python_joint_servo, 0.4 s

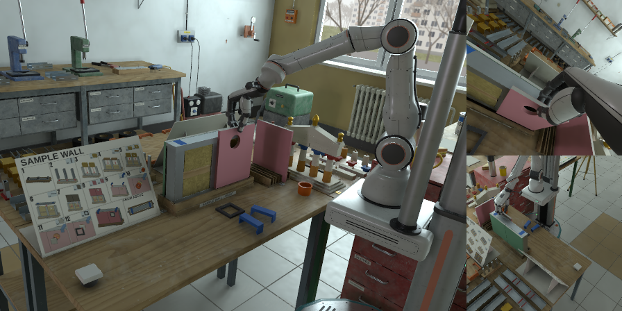R joints -12 4 114 -36 32 33, 643 91 289, 4 -1 -100, 99 -14 4, 7, tips 20 52 176, 34 80 178, 9 80 178, -15 61 79, -31 60 72. Torso joints 524. Base. Camera -251 1315 759, 55 -75 -36, -78 -62 9
arm.servo_j([-0.203, 0.077, 1.982, -0.629, 0.554, 0.568])
arm.gripper.move(0.007)
arm.move_thumb(0.020, 0.052, 0.176)
arm.move_index(0.034, 0.080, 0.178)
arm.move_middle(0.009, 0.080, 0.178)
arm.move_ring(-0.015, 0.061, 0.079)
arm.move_little(-0.031, 0.060, 0.072)
torso.move(0.524)
base.move(0.000, 0.000, 0.000)

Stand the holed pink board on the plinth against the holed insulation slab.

arm.servo_j([-0.205, 0.077, 1.991, -0.638, 0.547, 0.582])
arm.gripper.move(0.000)
arm.move_thumb(0.023, 0.075, 0.168)
arm.move_index(0.032, 0.068, 0.174)
arm.move_middle(0.008, 0.069, 0.173)
arm.move_ring(-0.015, 0.062, 0.079)
arm.move_little(-0.030, 0.059, 0.073)
